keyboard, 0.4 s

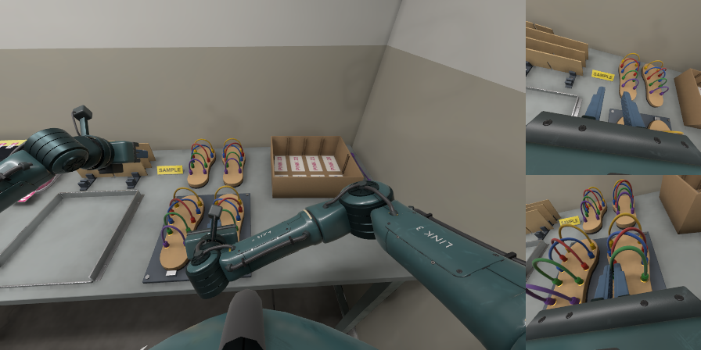R -129 466 332, -17 50 85, 98 0 20, 5. L -344 324 455, 2 60 80, 100 -5 2, 31. Base. Camera 540, 0 66 75, 100 0 0

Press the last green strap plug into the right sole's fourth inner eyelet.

R> f6 x5
